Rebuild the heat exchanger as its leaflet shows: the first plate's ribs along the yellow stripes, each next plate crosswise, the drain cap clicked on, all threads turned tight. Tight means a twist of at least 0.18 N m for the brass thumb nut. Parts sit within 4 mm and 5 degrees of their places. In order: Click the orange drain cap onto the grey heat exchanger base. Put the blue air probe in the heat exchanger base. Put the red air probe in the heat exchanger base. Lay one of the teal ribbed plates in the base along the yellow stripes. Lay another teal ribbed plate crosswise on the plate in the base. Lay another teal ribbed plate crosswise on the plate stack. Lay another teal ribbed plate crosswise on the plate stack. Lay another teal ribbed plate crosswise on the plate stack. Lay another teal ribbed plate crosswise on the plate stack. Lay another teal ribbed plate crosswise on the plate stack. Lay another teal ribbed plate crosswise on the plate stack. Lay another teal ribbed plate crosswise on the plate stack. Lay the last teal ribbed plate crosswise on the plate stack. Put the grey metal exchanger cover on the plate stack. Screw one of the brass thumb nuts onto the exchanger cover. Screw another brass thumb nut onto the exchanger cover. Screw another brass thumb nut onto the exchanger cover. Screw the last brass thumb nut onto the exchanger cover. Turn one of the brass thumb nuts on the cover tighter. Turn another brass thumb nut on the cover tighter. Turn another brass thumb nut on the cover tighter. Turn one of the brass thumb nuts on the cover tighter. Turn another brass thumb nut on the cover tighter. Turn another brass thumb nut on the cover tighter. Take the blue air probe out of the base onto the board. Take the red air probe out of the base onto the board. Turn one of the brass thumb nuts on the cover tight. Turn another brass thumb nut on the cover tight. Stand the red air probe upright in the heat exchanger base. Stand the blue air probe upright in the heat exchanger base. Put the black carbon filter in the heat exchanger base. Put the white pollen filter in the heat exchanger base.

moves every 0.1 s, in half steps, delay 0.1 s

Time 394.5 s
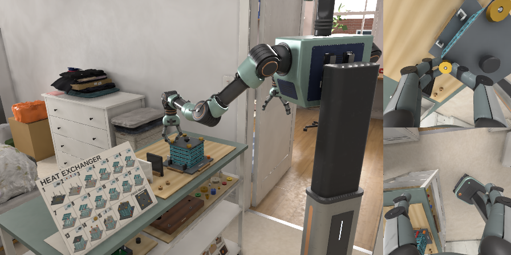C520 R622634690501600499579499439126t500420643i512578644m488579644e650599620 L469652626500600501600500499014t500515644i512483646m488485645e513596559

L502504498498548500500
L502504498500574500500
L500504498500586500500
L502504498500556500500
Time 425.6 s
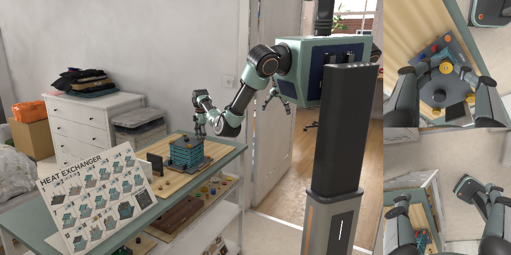C520 R622634690501600499579499439126t500420643i512578644m488579644e650599620 L508652632499600500530501405023t500521644i512482644m488481644e535610558

L502488498i500497501
L502484498500476500500
L502488500500434500500t500502500
L502494498500404500500t500503501i500498501m500499501
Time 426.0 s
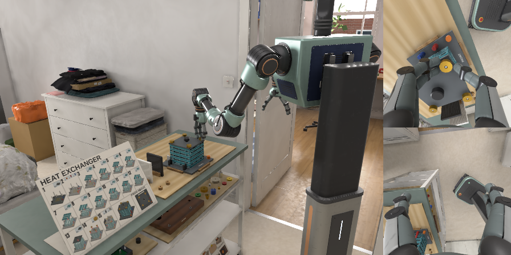C520 R622634690501600499579499439126t500420643i512578644m488579644e650599620 L508651632499600500543500410026t500521644i512479645m488478645e535610558

L504498499500394500500i500498501
L504498499500394500500t500502501i500498501m500499501
L502498500500392500500
L502500500502392500500t500501500i500499500
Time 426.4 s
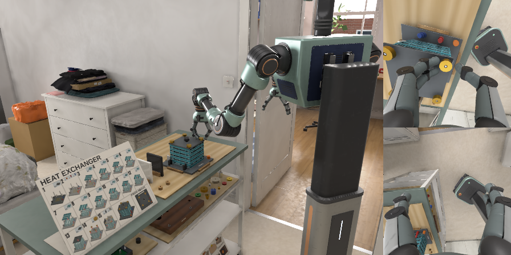C520 R622634690501600499579499439126t500420643i512578644m488579644e650599620 L508650632500600500595500467030t500524645i512477646m488477646e535610559

L502500500502392500500i500499500
L502504498500416500500
L502510498500458500500
L502510498
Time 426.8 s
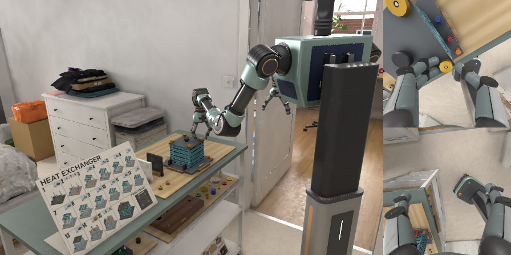C520 R622634690501600499579499439126t500420643i512578644m488579644e650599620 L508651633500600500594500533031t500525645i512476646m488476646e535610559

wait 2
Lm500499501
Li500499501
Lt500492500i500507500m500507500
Lt500488500i500511500m500511500
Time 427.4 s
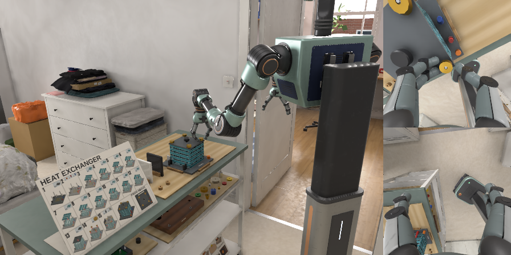C520 R622634690501600499579499439126t500420643i512578644m488579644e650599620 L508652633499600500594501535031t500525645i512477646m488476646e535610559

Lt500498500i500502500m500502500
Lt500493497i500506498m500507498
Lt500485493i500510496m500513496
Lt500479490i500516494m500518494
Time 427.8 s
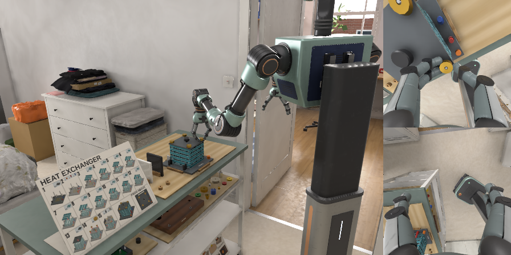C520 R622634690501600499579499439126t500420643i512578644m488579644e650599620 L508652633499600500594501535020t500518645i512483646m488480646e535610559

L503502497500514500500m500515495
L503502497500542500500t500480490i500515494m500515494
L503502497500562500500m500515495
L501502496500568498500
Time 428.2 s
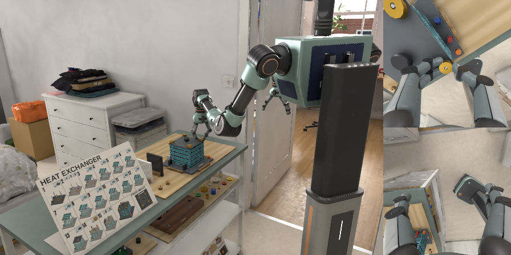C520 R622634690501600499579499439126t500420643i512578644m488579644e650599620 L508652633499600500598501522014t500516644i512485645m488484645e536610559

L501502496500554498500t500480491
L503502497500526500500
hold
L502502498498504500500
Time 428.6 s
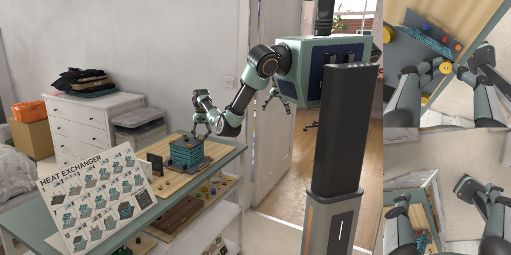C520 R622634690501600499579499439126t500420643i512578644m488579644e650599620 L508652632499600500599501487014t500516644i512485645m488484645e535610559

hold
hold
L500502498500508498500
L501502496500516498500
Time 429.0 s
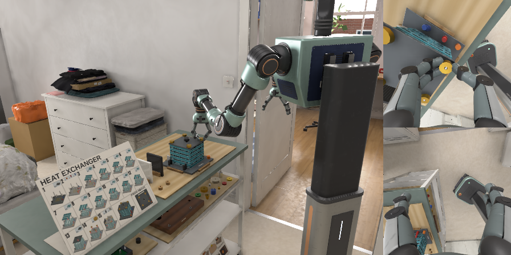C520 R622634690501600499579499439126t500420643i512578644m488579644e650599620 L508652632499600500599501486014t500516644i512485645m488484645e536610559

L503502497500518500500
L502502498500518500500
L502502498500518500500
L500502498500520500500
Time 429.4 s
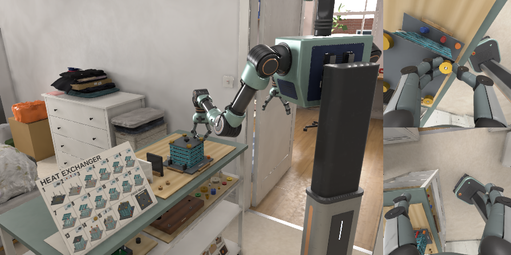C520 R622634690501600499579499439126t500420643i512578644m488579644e650599620 L508652632499600500597501476014t500516644i512485645m488484645e535610559

L500502498500520500500
L500502498500518498500
L500502498500518498500
L502502498500518500500
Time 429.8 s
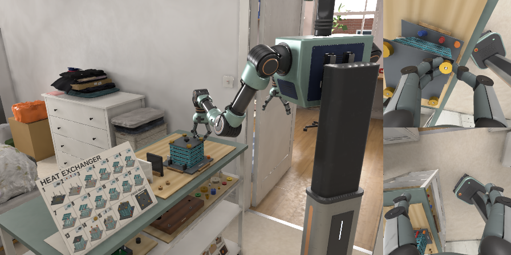C520 R622634690501600499579499439126t500420643i512578644m488579644e650599620 L508652632499600500593501464014t500516644i512485645m488484645e535610559

L502502498500520500500
L502502498498520500500
L502502498498518500500
L502502498500518500500
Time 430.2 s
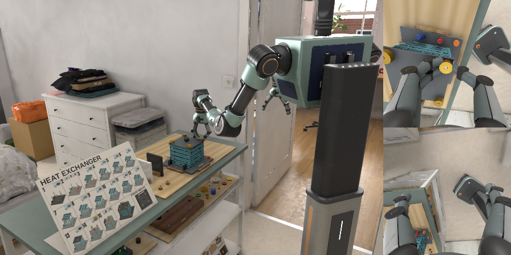C520 R622634690501600499579499439126t500420643i512578644m488579644e650599620 L508652632499600500588501453014t500516644i512485645m488485645e535610559

L502502498500516498500
L502498500500494500500
L502498500
hold
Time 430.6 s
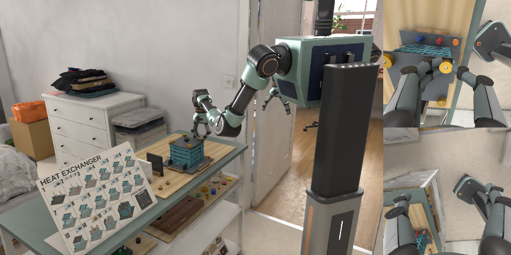C520 R622634690501600499579499439126t500420643i512578644m488579644e650599620 L508652632499600500586501449014t500516644i512484645m488485645e535610559

hold
hold
L502498498500510500500
L502498498500514500500
L502498500500510500500
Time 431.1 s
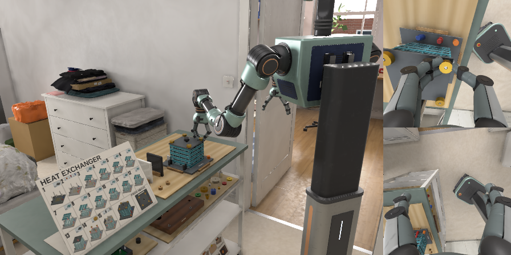C520 R622634690501600499579499439126t500420643i512578644m488579644e650599620 L508652632499600500586501449014t500516644i512484645m488485645e536610559

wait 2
L502500500t500489496i500509498m500507498
Lt500501500i500501500m500501500
Lt500501500i500499500m500499500
Lt500502500i500497500m500497500
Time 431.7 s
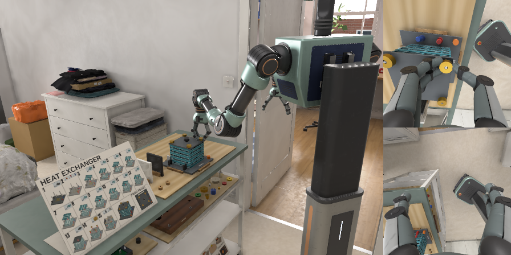C520 R622634690501600499579499439126t500420643i512578644m488579644e650599620 L508652632499600500584501446017t500518645i512484646m488484646e535610559

L502488498t500503500i500496500m500496500
L500474498500504500500t500504499i500494500m500494500
L490454498500520500500t500505500i500495500m500494500
L479444495500540500500i500497501m500496501
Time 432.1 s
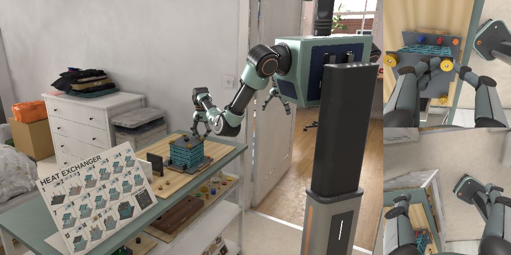C520 R622634691501600499579499439126t500420643i512578644m488579644e650599620 L508649632499600500583501444026t500522645i512479646m488479646e535610559

L457454491500566500500i500498501
L439472487500590500500
L433488487498600500500
L435498490498602500500
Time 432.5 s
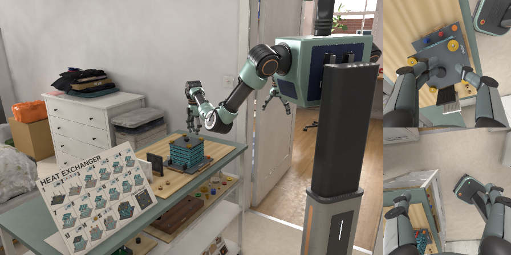C520 R622634690501600499579499439126t500420643i512578644m488579644e650599620 L497641630499600500541501409031t500525645i512476646m488476647e526605559

L437500488500602500500
L441500489500600500500
L441500489500600500500
L441504489500600500500
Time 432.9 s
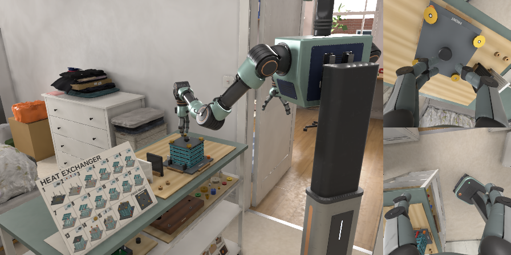C520 R622634690501600499579499439126t500420643i512578644m488579644e650599620 L483641629500600500467500406031t500525645i512476646m488476647e518600558

L441512489500596500500
L445524488500594500500
L461534491500578500500
L480542496500554502500
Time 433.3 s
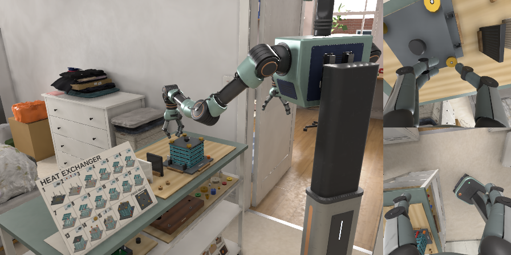C520 R622634690501600499579499439126t500420643i512578644m488579644e650599620 L470646626501600500413501450031t500525645i512476646m488476647e512595559

L495534497502530502500
L502520498
L503508497
L503504497
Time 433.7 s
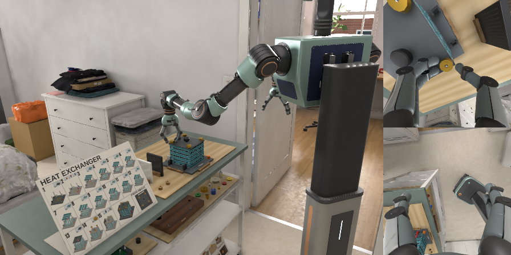C520 R622634690501600499579499439126t500420643i512578644m488579644e650599620 L468652626500600500406500467031t500525645i512477646m488477646e513595560

hold
Lm500499500
Lt500499500i500502500m500502500
Lt500490500i500510500m500510500
Lt500489500i500511500m500511500
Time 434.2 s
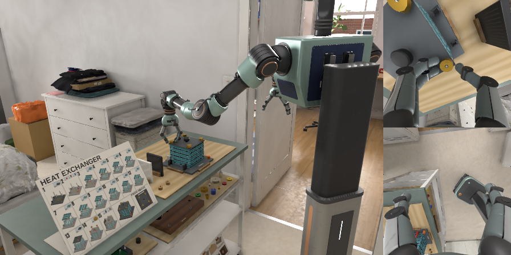C520 R622634690501600499579499439126t500420643i512578644m488579644e650599620 L468652626500600501406501467030t500524645i512477646m488477646e513595560

Lt500499500i500501500m500501500
Lt500495497i500503498m500502498
Lt500487493i500510496m500507496
L502502498500502500500t500481490i500515494m500513494
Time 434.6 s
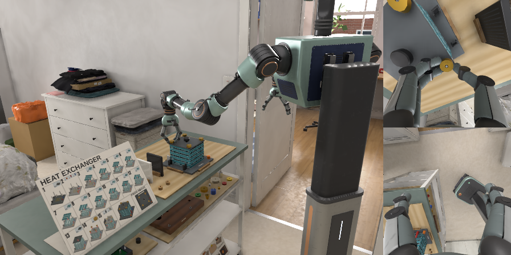C520 R622634690501600499579499439126t500420643i512578644m488579644e650599620 L468652626500600500406500467019t500518644i512481646m488483645e513595560

L502502498500522500500t500483492m500511496
L502500498500546502500t500482492i500518494m500510497
L502500498500560502500
L502500498500564502500
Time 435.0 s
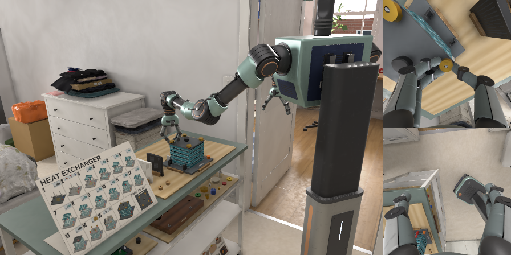C520 R622634690501600499579499439126t500420643i512578644m488579644e650599620 L468652627500600500401500489014t500516643i512482645m488488644e513595561

L502500498500544502500
hold
L501500496500504500500
hold
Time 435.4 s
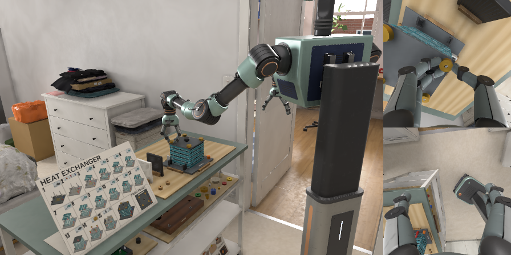C520 R622634690501600499579499439126t500420643i512578644m488579644e650599620 L468652627500600500401500514014t500516643i512482645m488488644e513595561

hold
L500500498500506502500
L500500498500514502500
L500500498500516502500
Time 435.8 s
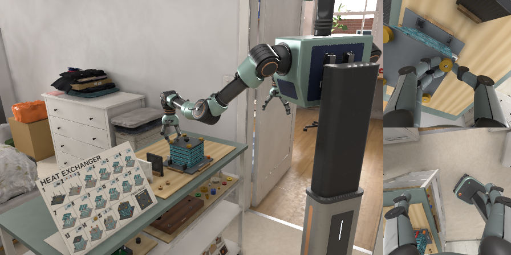C520 R622634690501600499579499439126t500420643i512578644m488579644e650599620 L468652627501600500402501518014t500516643i512481645m488488644e513595561

L500500498502516500500
L500500498502518500500
L498502498500518502500t500483493m500510496
L500502498500518502500
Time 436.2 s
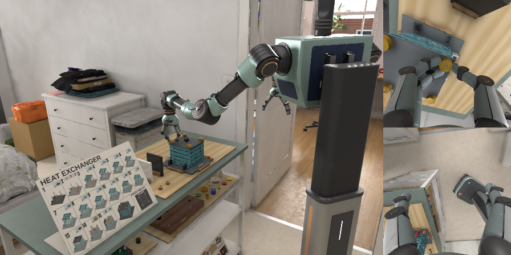C520 R622634690501600499579499439126t500420643i512578644m488579644e650599620 L468652627501600500405501530014t500516643i512481645m488488644e513595561

L500500498500518502500
L498502498500518500500
L498502498502518500500
L498500498502516502500
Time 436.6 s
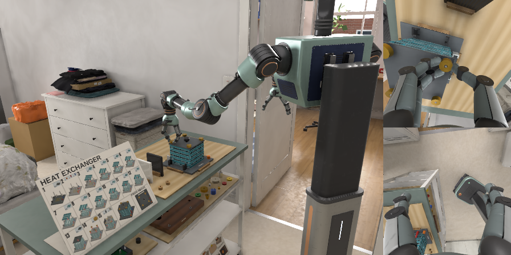C520 R622634690501600499579499439126t500420643i512578644m488579644e650599620 L468652627501600500409501542014t500515644i512481645m488488644e513595562

L498502498500516502500
L498502498500518502500
L498502498500518500500
L498502498502518500500
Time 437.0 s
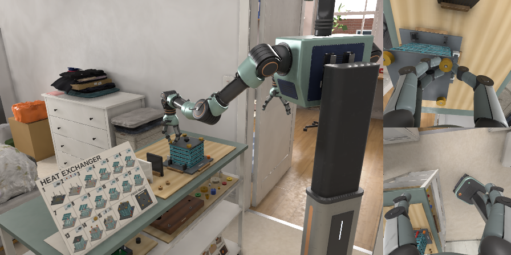C520 R622634690501600499579499439126t500420643i512578644m488579644e650599620 L469652627500600499415501553014t500515644i512481645m488488644e513595561

L498502498502518500500
L498502498500518502500m500511495
L498502498500518502500
L498502498502516500500
